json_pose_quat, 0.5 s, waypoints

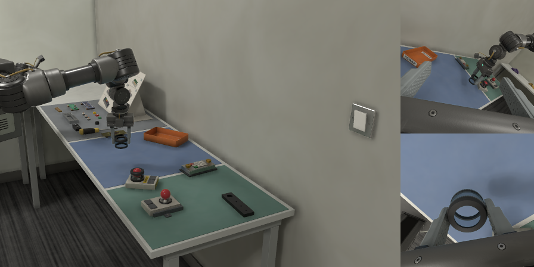R 556 -220 115, 1 0 -100, 67 -74 0, 55. L 570 197 316, 38 -92 -7, -86 -38 35, 110. Base. Camera -680 -1577 826, 75 56 -35, 61 -79 3
{"right": {"position": [0.556, -0.220, 0.115], "rotation": [0.001, 0.934, 0.357, 0.003], "gripper": 0.055}, "left": {"position": [0.570, 0.197, 0.316], "rotation": [0.475, 0.670, -0.292, 0.490], "gripper": 0.110}, "base": [0.000, 0.000, 0.000]}

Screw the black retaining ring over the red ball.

{"right": {"position": [0.485, -0.405, 0.116], "rotation": [0.001, 0.889, 0.459, 0.002], "gripper": 0.051}, "left": {"position": [0.570, 0.196, 0.316]}}
